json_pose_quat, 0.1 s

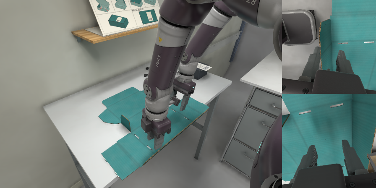R 479 -84 1001, 1 18 -98, -100 2 0, 52. L 405 140 1007, 1 0 -100, 97 -24 1, 34. Base. Camera 160 417 1466, 61 -54 -58, -67 -74 -2
{"right": {"position": [0.479, -0.084, 1.001], "rotation": [0.066, -0.696, 0.713, 0.061], "gripper": 0.052}, "left": {"position": [0.405, 0.140, 1.007], "rotation": [0.002, 0.786, 0.618, 0.002], "gripper": 0.034}, "base": [0.000, 0.000, 0.000]}

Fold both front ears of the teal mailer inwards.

{"right": {"position": [0.446, -0.128, 1.011], "rotation": [0.035, -0.699, 0.713, 0.033]}, "left": {"position": [0.402, 0.154, 1.006], "rotation": [0.001, 0.757, 0.653, 0.002], "gripper": 0.045}}
